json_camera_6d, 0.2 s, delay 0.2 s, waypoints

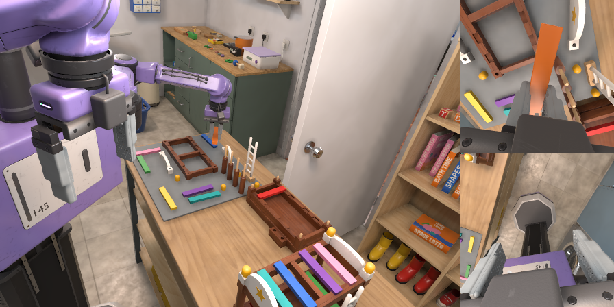R -174 20 399, -10 84 54, -43 45 -78, 94. L -59 -71 1216, -9 83 54, 99 10 2, 21. Base. Camera 793, 10 -84 -54
{"right": {"position": [-0.174, 0.020, 0.399], "rotation": [0.897, 0.308, -0.318, -0.432, 0.452, -0.780], "gripper": 0.094}, "left": {"position": [-0.059, -0.071, 1.216], "rotation": [0.033, -0.543, 0.839, 0.995, 0.097, 0.024], "gripper": 0.021}, "base": [0.000, 0.000, 0.000]}

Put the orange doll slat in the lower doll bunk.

{"right": {"position": [-0.175, 0.020, 0.399], "rotation": [0.897, 0.308, -0.318, -0.432, 0.453, -0.780], "gripper": 0.094}, "left": {"position": [-0.038, -0.041, 1.160], "rotation": [0.205, -0.513, 0.834, 0.974, 0.195, -0.119], "gripper": 0.012}, "base": [0.000, 0.000, 0.000]}
